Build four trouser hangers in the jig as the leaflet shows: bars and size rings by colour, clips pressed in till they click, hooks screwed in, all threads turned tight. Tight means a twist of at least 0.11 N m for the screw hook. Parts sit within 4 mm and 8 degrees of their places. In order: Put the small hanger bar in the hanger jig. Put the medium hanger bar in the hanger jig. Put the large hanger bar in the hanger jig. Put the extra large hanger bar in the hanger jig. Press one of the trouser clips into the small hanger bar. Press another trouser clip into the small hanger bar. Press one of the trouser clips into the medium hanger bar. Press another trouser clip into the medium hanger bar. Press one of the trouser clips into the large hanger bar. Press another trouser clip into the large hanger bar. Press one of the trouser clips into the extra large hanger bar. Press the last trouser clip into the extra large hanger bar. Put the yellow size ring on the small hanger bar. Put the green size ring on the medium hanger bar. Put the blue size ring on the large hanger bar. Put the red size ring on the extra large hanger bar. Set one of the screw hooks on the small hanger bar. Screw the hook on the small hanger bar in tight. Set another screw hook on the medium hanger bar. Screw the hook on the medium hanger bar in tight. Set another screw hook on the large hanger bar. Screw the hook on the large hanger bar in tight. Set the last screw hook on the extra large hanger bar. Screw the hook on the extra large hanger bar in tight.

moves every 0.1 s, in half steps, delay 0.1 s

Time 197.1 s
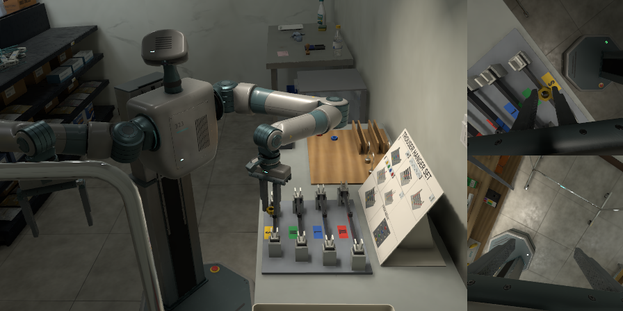C527 R373675497500600500403500474128e305622546 L514715558500600500418500557031e575656618

hold
L505504510
L511508518
L514512523
L513512522
L509512516
L506512511
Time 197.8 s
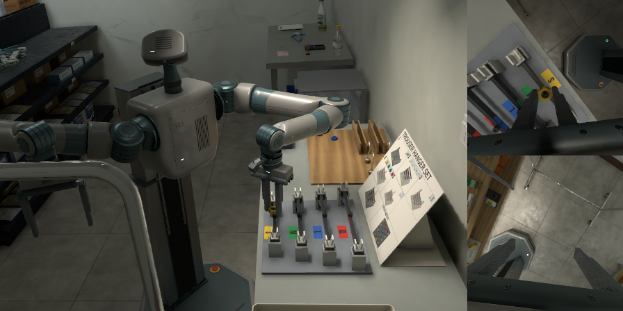C527 R373675497500600500403500474128e305622546 L516717561500600500418500557031e576658621

L502514507
L500514506
L500514503
L500510503
L500506503
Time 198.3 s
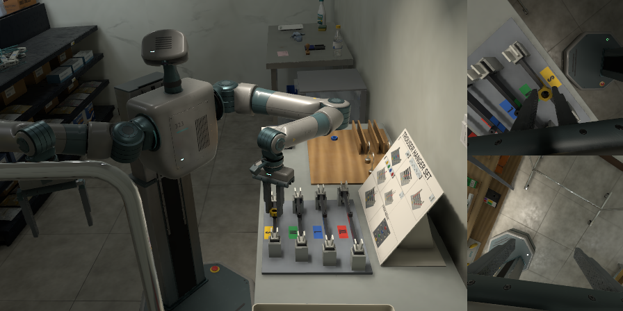C527 R373675497500600500403500474128e305622546 L517720562500600500418500557031e577660622

L500502503
hold
hold
L500506503
L500514503
